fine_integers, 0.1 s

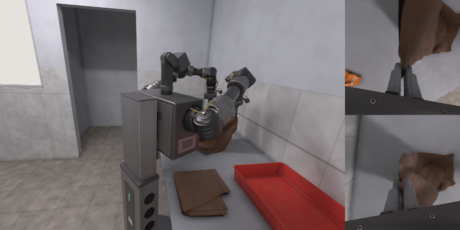R 642 -66 290, 7 4 -100, -100 -3 -7, 7. L 636 160 303, 7 0 -100, -100 -3 -7, 7. Base. Camera -460 -658 638, 62 73 -30, 77 -64 4
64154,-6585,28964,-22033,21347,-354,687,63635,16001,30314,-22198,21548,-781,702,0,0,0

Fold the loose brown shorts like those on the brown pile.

64171,-6575,29046,-22028,21354,-370,409,63609,15998,30349,-22200,21534,-800,483,1,0,-2
